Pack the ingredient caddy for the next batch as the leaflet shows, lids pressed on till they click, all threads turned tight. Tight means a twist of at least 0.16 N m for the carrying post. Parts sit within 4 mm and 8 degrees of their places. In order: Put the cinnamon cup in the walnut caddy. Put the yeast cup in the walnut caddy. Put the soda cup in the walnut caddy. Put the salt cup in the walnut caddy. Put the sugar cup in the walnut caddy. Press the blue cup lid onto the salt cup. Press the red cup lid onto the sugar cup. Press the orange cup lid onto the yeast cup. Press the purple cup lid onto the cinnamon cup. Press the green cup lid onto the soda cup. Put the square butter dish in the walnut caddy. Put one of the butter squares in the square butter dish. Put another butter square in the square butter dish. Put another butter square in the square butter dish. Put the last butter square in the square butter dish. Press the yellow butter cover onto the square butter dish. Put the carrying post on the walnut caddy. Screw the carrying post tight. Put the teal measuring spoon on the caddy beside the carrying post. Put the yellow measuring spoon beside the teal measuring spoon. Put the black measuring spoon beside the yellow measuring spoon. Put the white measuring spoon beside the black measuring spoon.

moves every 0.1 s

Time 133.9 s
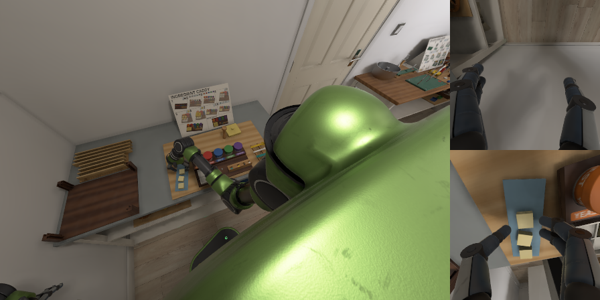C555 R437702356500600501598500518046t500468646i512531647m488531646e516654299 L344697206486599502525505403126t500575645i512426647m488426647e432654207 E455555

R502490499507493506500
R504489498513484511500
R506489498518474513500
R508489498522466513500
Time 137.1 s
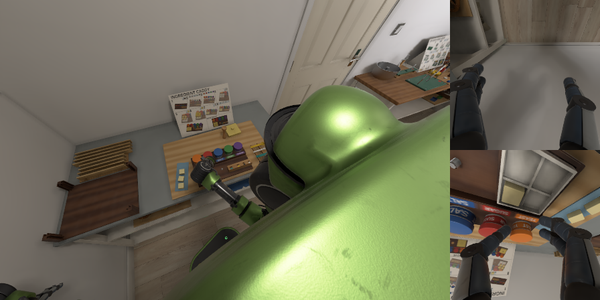C555 R472694357467587537436508423046t500468646i512531647m488531646e547656271 L344697207486599502525505403126t500575645i512426647m488426647e431654207 E455555

R516502501510460475500
R515503500508460475500
R514505501505459475500
R513506501502459475500
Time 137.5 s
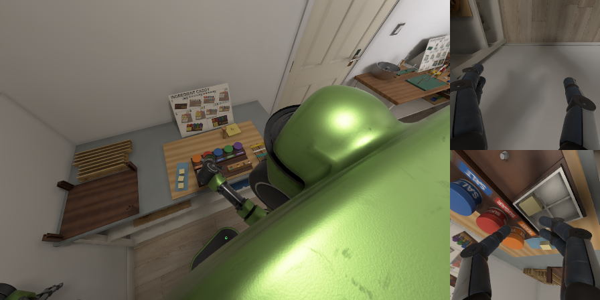C555 R477696358477592531481527406046t500468646i512531647m488531646e551655267 L344697207486599502525505403126t500575645i512426647m488426647e431654207 E455555

R511507502498460476500
R508508502494461478500
R505508502491467481500
R503508502490476485500
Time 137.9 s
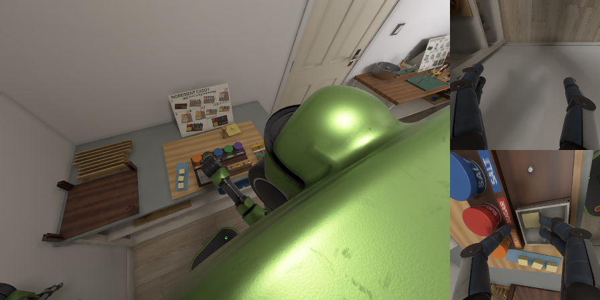C555 R479699358490598518526520406046t500468646i512531647m488531646e547656267 L344697207486599502525505403126t500575645i512426647m488426647e431654207 E455555

R501505501492486490500
R501503500
hold
hold
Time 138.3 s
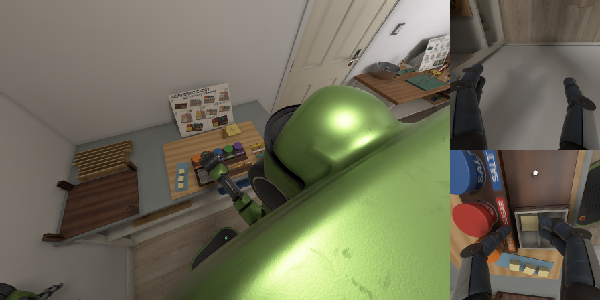C555 R480700358496599512535512407046t500468646i512531647m488531646e544656270 L344697206486599502525505403126t500575645i512426647m488426647e431654207 E455555

hold
hold
R501505500
R501509500
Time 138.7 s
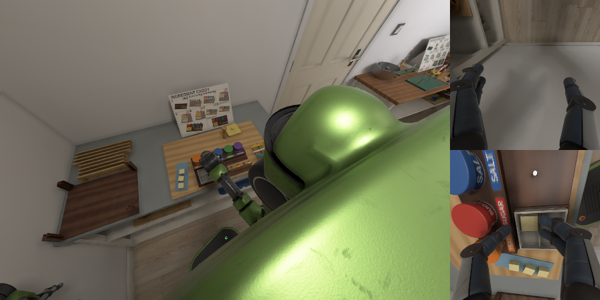C555 R479701358496599512535512407046t500468646i512531647m488531646e544656270 L344697207486599502525505403126t500575645i512426647m488426647e431654207 E455555

R501511500
R501509500
R501505501
R500502501
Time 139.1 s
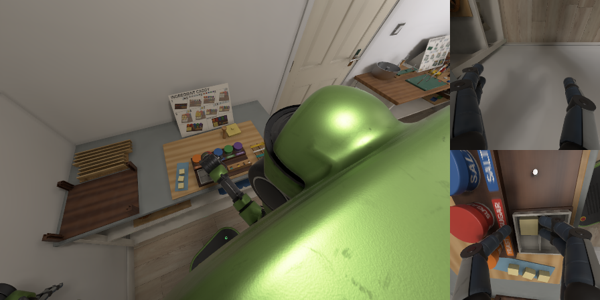C555 R480703358496599512535512407046t500468646i512531647m488531646e544656270 L344697207486599502525505403126t500575645i512426647m488426647e431654207 E455555

R500500502
hold
R500500501
R500500501
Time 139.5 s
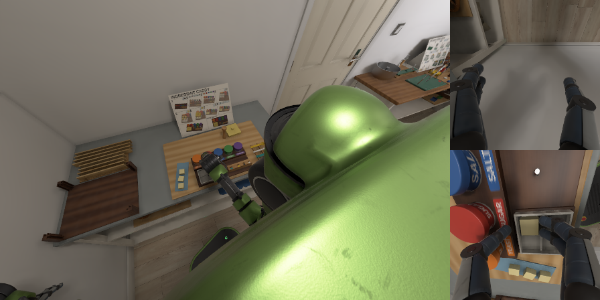C555 R479704359496599512535512407046t500468646i512531647m488531646e544657270 L344697207486599502525505403126t500575645i512426647m488426647e431654207 E455555

R501498500
R501496500
R501490499
R501486499
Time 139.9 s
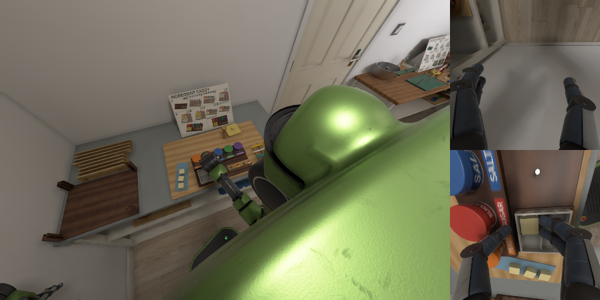C555 R479702359496599512535512407046t500468646i512531647m488531646e544657270 L344697207486599502525505403126t500575645i512426647m488426647e431654207 E455555

R501488499
hold
R501497500
hold
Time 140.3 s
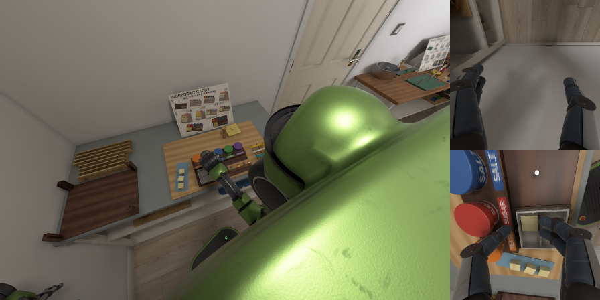C555 R479700358496599512535512407046t500468646i512531647m488531646e544657270 L344697207486599502525505403126t500575645i512426647m488426647e431654207 E455555

hold
hold
R501499499503502503500t500503499i500499500m500499500
R501498499506506506500t500504499i500497500m500498500
R500496498509515511500t500502500i500499500m500499500
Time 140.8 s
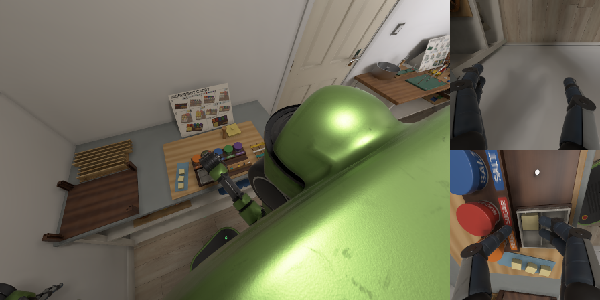C555 R479699358494599514533515407043t500470645i512530647m488530646e545656269 L344697206486599502525505403126t500575645i512426647m488426647e431654207 E455555

R497494498510524515500t500503500i500497500m500498500
R494494498508532519500t500499500i500499500m500499500
R491495498506537521500i500500501
R489496499502540523500i500501500
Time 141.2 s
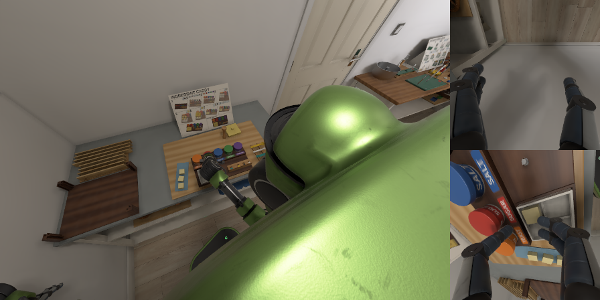C555 R477698358482595526500527404041t500471645i512528647m488529646e549655267 L344697207486599502525505403126t500575645i512426647m488426647e431654207 E455555

R488497499499542524500
R487498499496542525500
R487498499493542525500
R486499499491541524500
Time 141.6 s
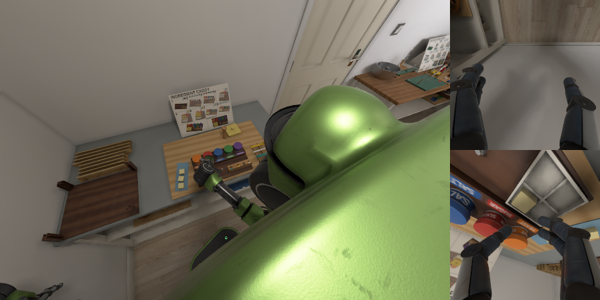C555 R473697358471589535450517415042t500470645i512529647m488529646e548656270 L344697207486599502525505403126t500575645i512426647m488426647e431654207 E455555

R486499499489540524500
R486499499488540524500
R486499499486540524500
R487500499485539523500
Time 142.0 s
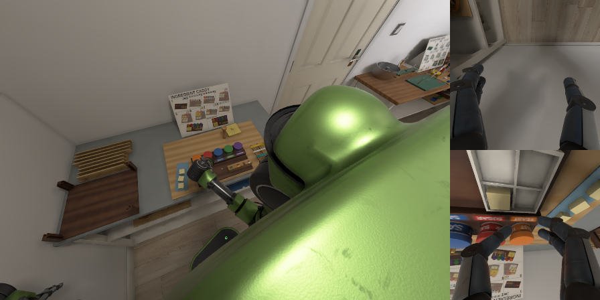C555 R468697358464585538417489445042t500470645i512529647m488529646e542657275 L344697207486599502525505403126t500575645i512426647m488426647e431654207 E455555

R486499499484539523500
R486499499483539523500
R486499499483539523500
R486499499482538522500
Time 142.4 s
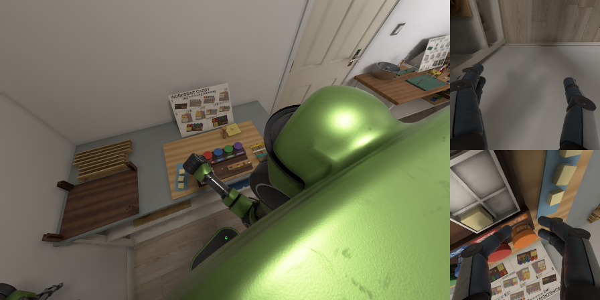C555 R463697357459582540409460489042t500470645i512529647m488529646e536658279 L344697206486599502525505403126t500575645i512426647m488426647e431654207 E455555

R486499499482538522500
R486499499481538522500
R486499499481538521500
R486499499480538521500
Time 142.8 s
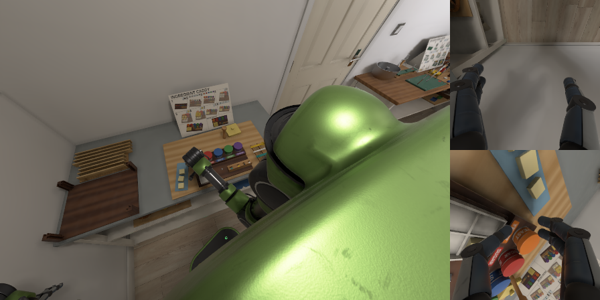C555 R458697357457580542427442535042t500470645i512529647m488529646e532657283 L344697206486599502525505403126t500575645i512426647m488426647e431654207 E455555

R485499499480538520500
R485499499479539520500
R485499499478539519500
R486499499478539518500
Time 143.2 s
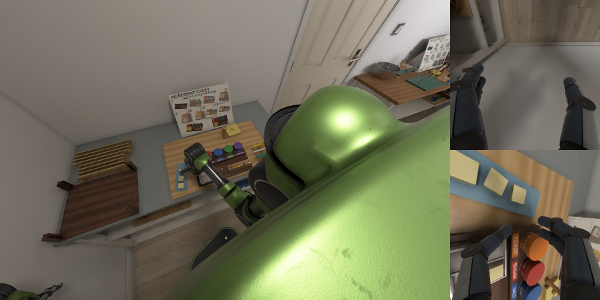C555 R453696357458580543464442573042t500470645i512529647m488529646e530657285 L344697206486599502525505403126t500575645i512426647m488426647e431654207 E455555

R486498499477539517500
R486498499477539515500
R486499499477540514500
R485500499477540513500
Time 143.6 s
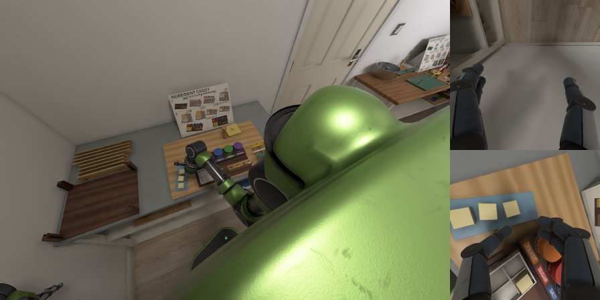C555 R448696357462583540510461591042t500470645i512529647m488529646e528657287 L344697206486599502525505403126t500575645i512426647m488426647e431654207 E455555

R485500499476540511500
R486501499476540509500
R486501500476541507500
R486502500476541505500
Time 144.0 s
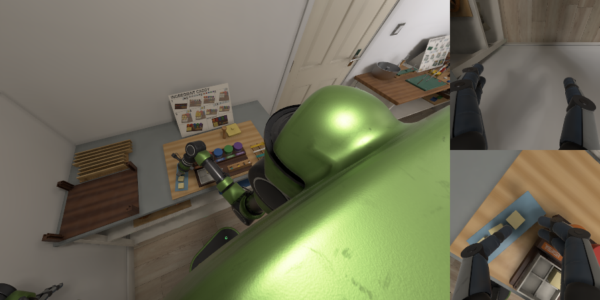C555 R443697356469589533553487584042t500470645i512529647m488529646e527657289 L344697206486599502525505403126t500575645i512426647m488426647e431654207 E455555

R486503500476542503500
R487505500476542500500
R489506500477541496500
R492508500478538492500
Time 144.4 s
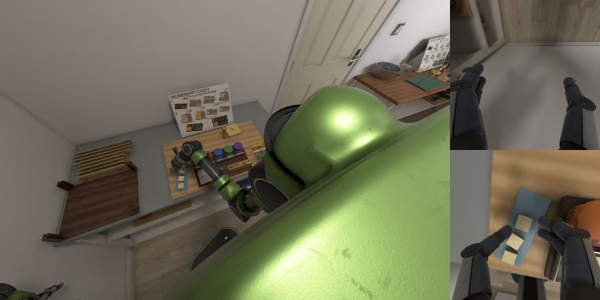C555 R439699356482596519586506551042t500470645i512529647m488529646e523656292 L344697206486599502525505403126t500575645i512426647m488426647e431654207 E455555

R494508500480534489500
R497507500483525489500
R498505500488516490500
R500503500
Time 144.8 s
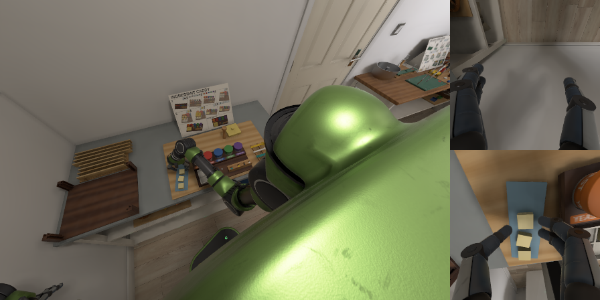C555 R437701356497600503598502521042t500470645i512529647m488529646e518654298 L344697206486599502525505403126t500575645i512426647m488426647e432654207 E455555

hold
R501500500499501499500
hold
hold
hold
